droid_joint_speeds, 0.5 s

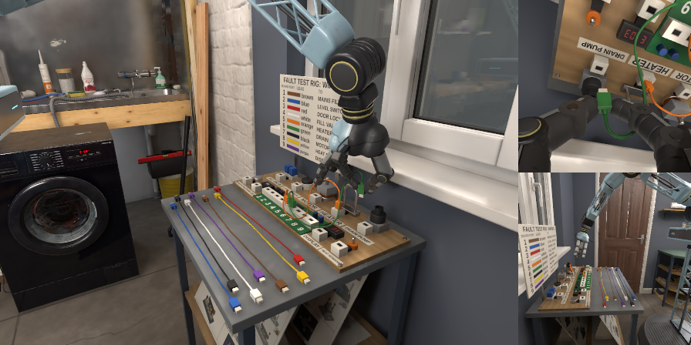R joints -6 62 -40 87 -105 -48 0, 855 -206 155, 31 15 -94, -35 94 3, 9, tips 0 -18 175, 30 100 175, 0 15 178, -30 95 176. Torso joints 649. Base. Camera 354 -707 447, 40 84 -36, 90 -44 -2

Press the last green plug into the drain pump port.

[-0.07, 0.21, 0.00, -0.11, 0.16, 0.21, 0.53, 1.00, 0.000, 0.000, 0.000, 0.000, 0.000, 0.000, 0.000, 0.000, 0.000, 0.000, 0.000, 0.000, 0.000, 0.000, 0.000, 0.000]
